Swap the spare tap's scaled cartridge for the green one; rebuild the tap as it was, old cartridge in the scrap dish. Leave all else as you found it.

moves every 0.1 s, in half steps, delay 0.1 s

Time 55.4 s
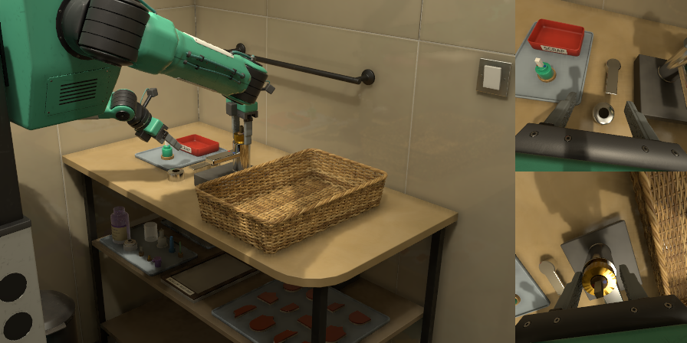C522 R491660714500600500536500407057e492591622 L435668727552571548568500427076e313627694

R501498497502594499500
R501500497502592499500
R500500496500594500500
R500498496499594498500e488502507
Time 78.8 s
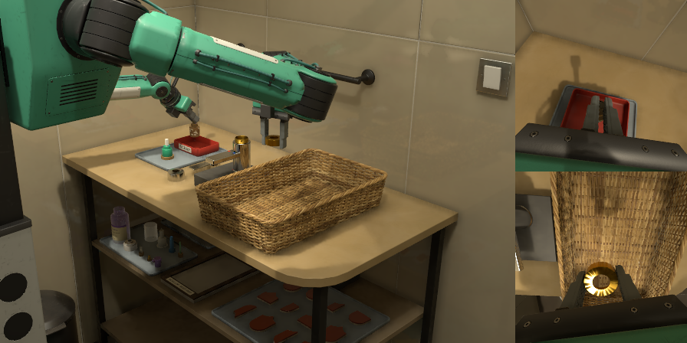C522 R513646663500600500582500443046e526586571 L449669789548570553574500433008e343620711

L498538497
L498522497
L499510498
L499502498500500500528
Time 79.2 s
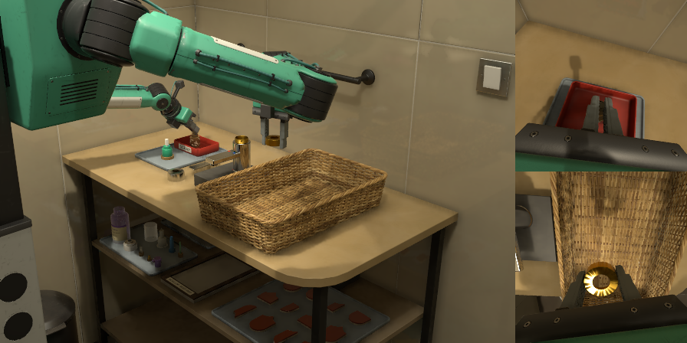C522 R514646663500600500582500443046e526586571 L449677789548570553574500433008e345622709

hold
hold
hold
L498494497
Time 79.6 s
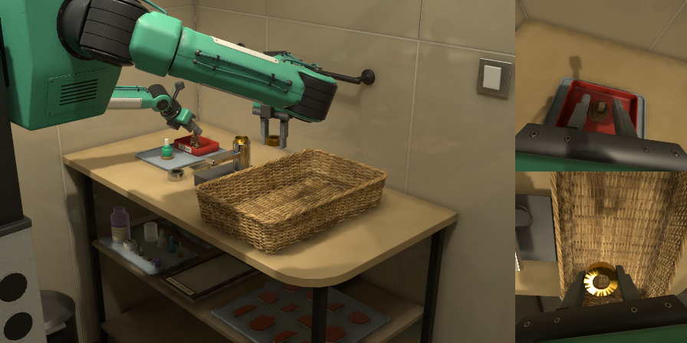C522 R513646663500600500582500443046e526586571 L449678789548570553574500433036e345622709

L490478488
L481460477e470500498
L462452458500502500500e444502493
L445458443500504500500e423498490
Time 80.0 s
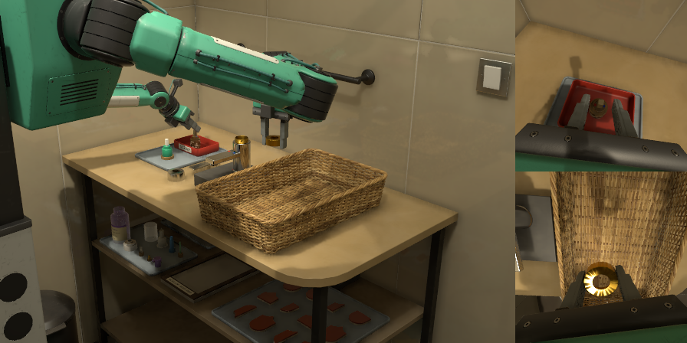C522 R514646663500600500582500443046e526586571 L446672786548569553574500433036e337622709

L431476432500504500500e410496485
L427492430500506500500e412494480
L429500432500506500500e415490478
L433500436500506500500e421486479
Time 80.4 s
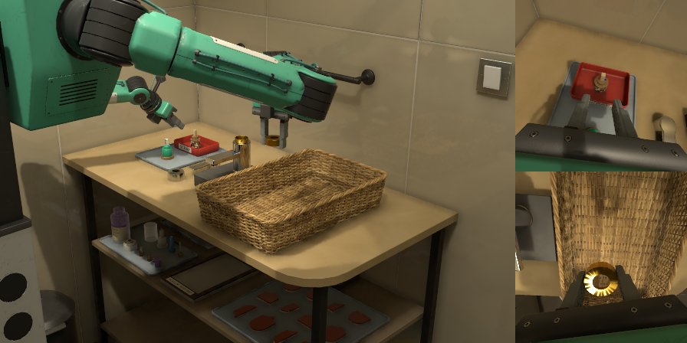C522 R513646663500600500582500443046e526586571 L433668773550569552572500431036e321621705

L448500448e440486483
L463500464500502500500e462490488
L481500481e482494495
Le497498499
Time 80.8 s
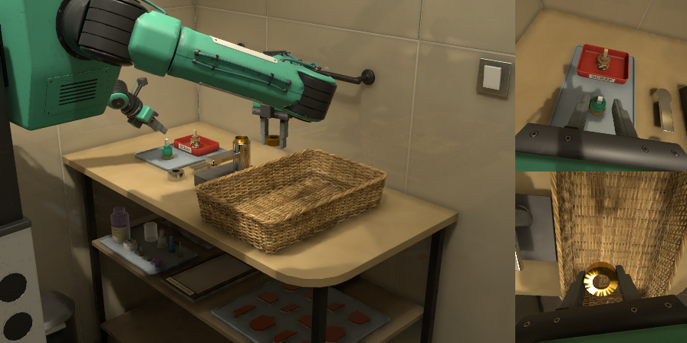C522 R513646663500600500582500443046e526586571 L421668762551569551570500429036e306618701

hold
hold
L508512505
L515526512
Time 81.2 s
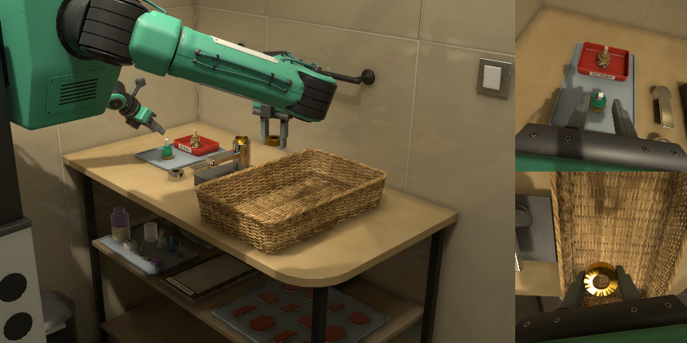C522 R514646663500600500582500443046e526586571 L421668762551569551570500429036e306618701

L520536516
L521538518500502500500
L518530517
L513520513e528516499
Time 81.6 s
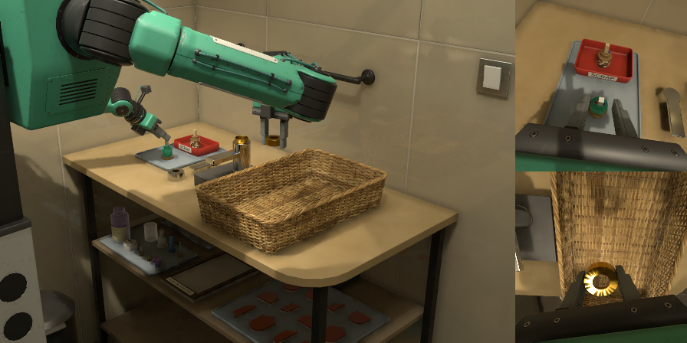C522 R514646663500600500582500443046e526586571 L425676766551569550570500428036e312621701

L506510506e518512495
Le509504499
hold
hold
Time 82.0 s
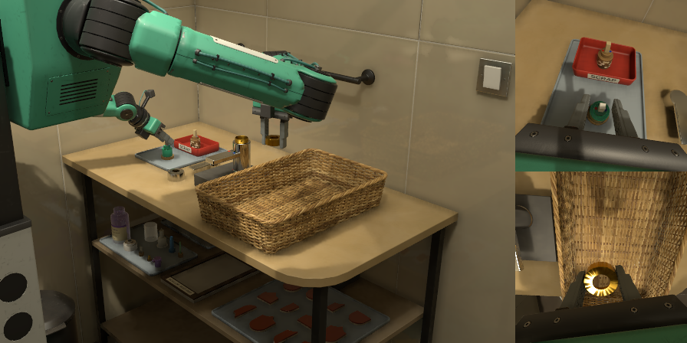C522 R513646663500600500582500443046e526586571 L427679768552569550570500428036e316622701

L499498498500500500464
hold
hold
hold
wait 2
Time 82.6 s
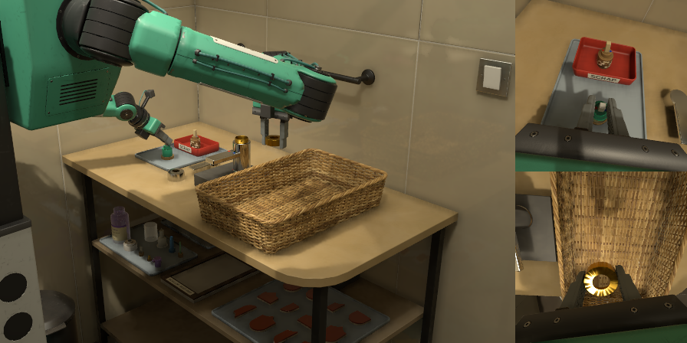C522 R513646663500600500582500443046e526586571 L427679768552570550570500428008e315622701

hold
hold
L499494498
L499478498
L501460497
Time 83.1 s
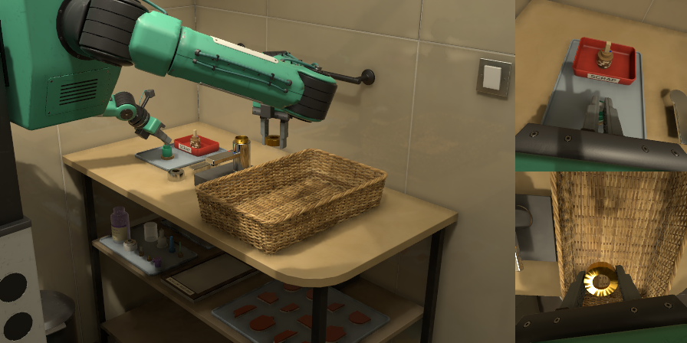C522 R513646663500600500582500443046e526586571 L427678768552570550570500428008e315622702

L501456497
L499462498
L501478497
L500492496
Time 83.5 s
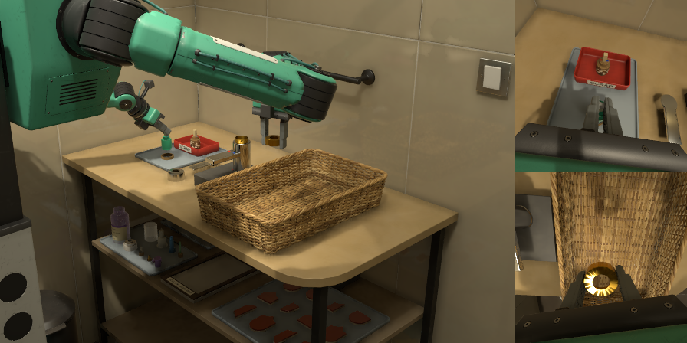C522 R513646663500600500582500443046e526586571 L427671768552569550570500428008e314619704

hold
L499496498
L502494496
L515486483
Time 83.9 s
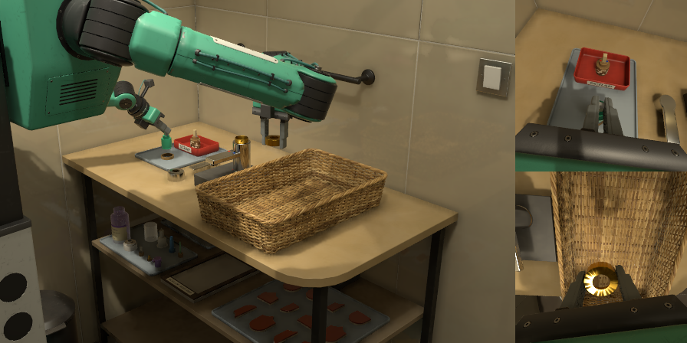C522 R513646663500600500582500443046e526586571 L427670768552569550570500428008e313619704

L533474465e524516492
L550460447e535522492
L559450437e543524494
L566446432500502500500e552524496
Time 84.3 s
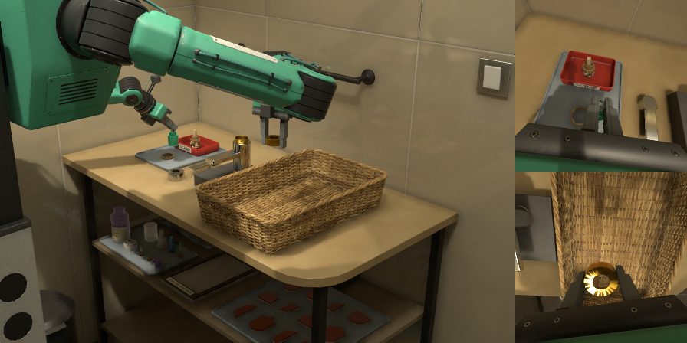C522 R513646663500600500582500443046e526586571 L437663758552569550570500428008e320623702

L566446432e558522494
L566448432500502500500e563520496
L564448433e568520495
L564448433500502500500e572518495
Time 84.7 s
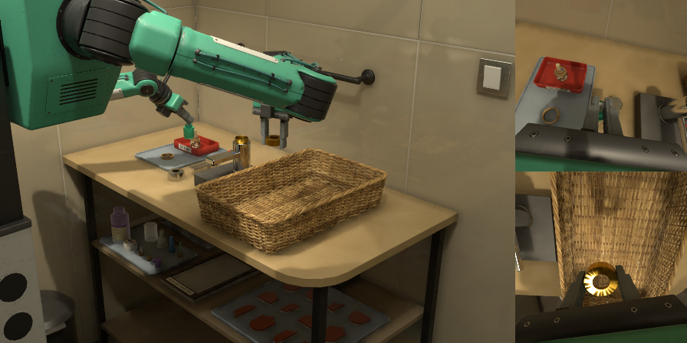C522 R514646663500600500582500443046e526586571 L450653745552570550569500428008e329626701

L564448433e576514493
L568450436e582512491
L573458435e590510488
L580470440500502500500e594508484
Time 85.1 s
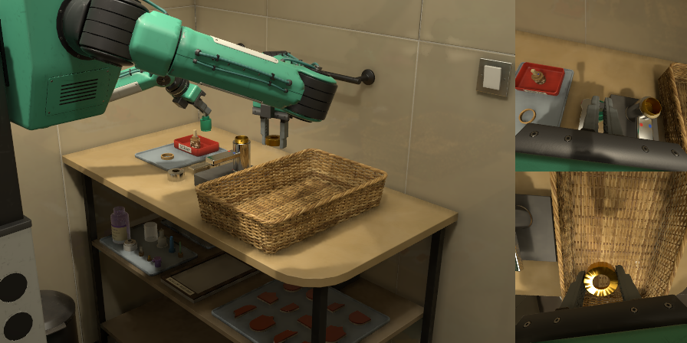C522 R514646663500600500582500443046e526586571 L466642731552570549569500427008e345630700

L584482445
L586490448
L582498453
L559508465
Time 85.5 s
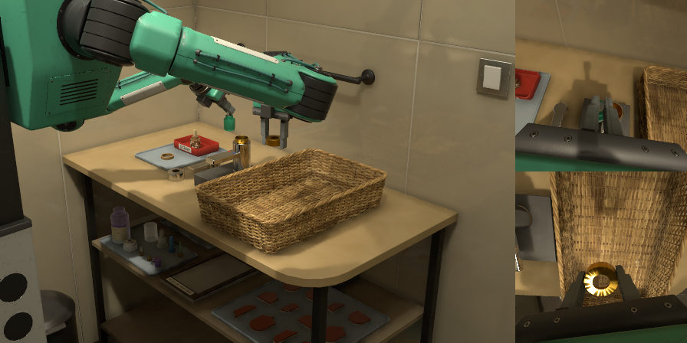C522 R514646663500600500582500443046e526586571 L485639720552570549568500427008e365631696

L534516479501500497500
L512512493
hold
hold
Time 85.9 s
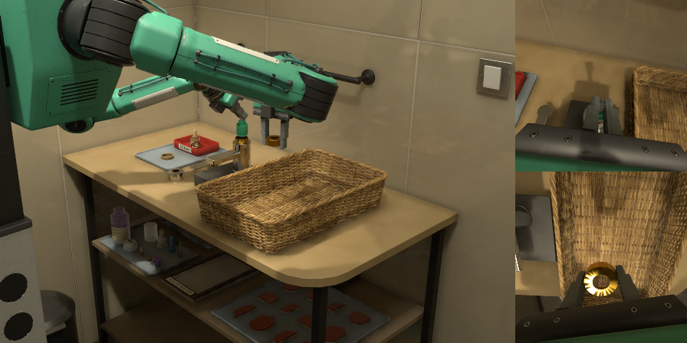C522 R514646663500600500582500443046e526586571 L492642716553569549568500427008e373631693

hold
hold
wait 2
L496498500
hold
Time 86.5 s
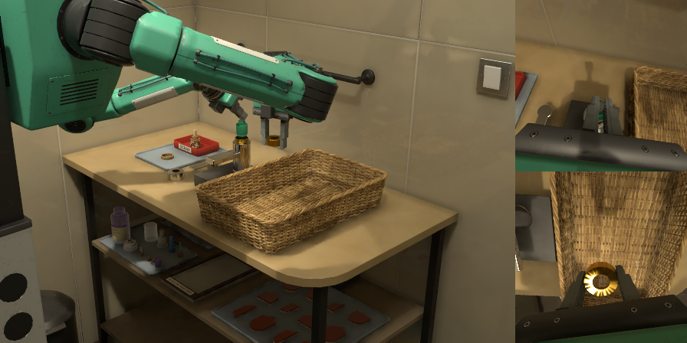C522 R514646663500600500582500443046e526586571 L492642716553569549568499427008e373631693

hold
hold
L497510499
L496522498e500508488
L496524498
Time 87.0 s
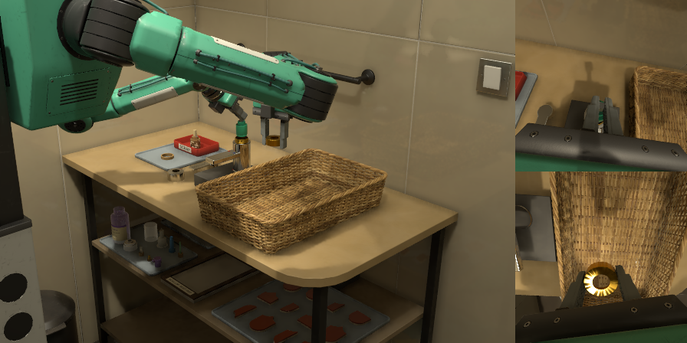C522 R514646663500600500582500443046e526586571 L491643716553569549568499427008e372631693

L499516498
L499508498
hold
hold
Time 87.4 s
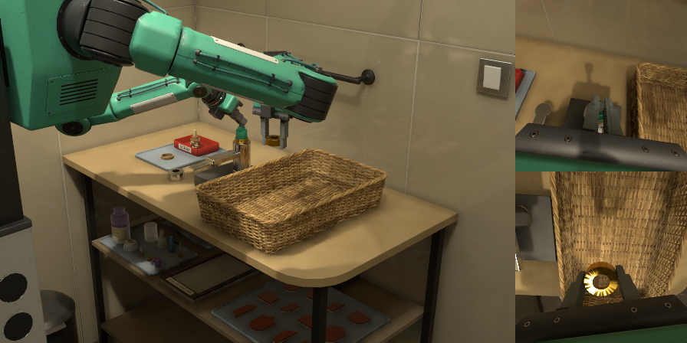C522 R514646663500600500582500443046e526586571 L491646716553569549568500427008e372633691

L497502499
L497504499
L497514499
L497526499
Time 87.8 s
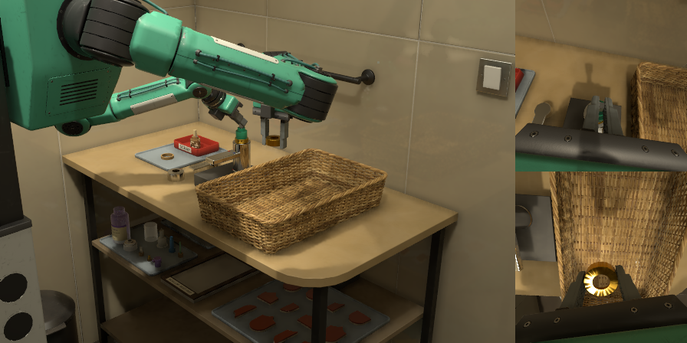C522 R514646663500600500582500443046e526586571 L491647716553569549568499427008e371633691

L497532499
L497530499
L497518499
hold
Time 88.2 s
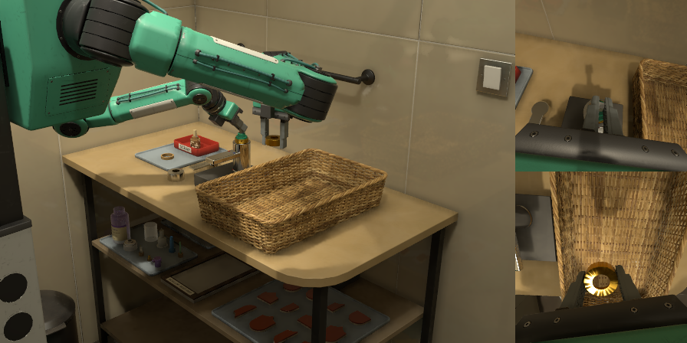C522 R514645663500600500582500443046e526586571 L491651716554568550568500427008e370633690

hold
L497508499
L497502499498500504528
L497500499
